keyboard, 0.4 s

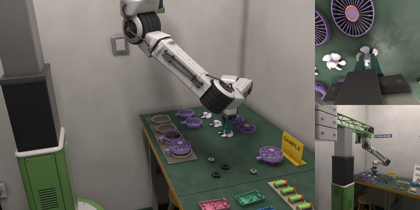R 296 646 1250, 0 100 0, 23 0 -97, 21. Base. Camera 672, -2 38 93, 100 4 0

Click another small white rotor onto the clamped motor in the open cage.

> a18 r18 s4 x12
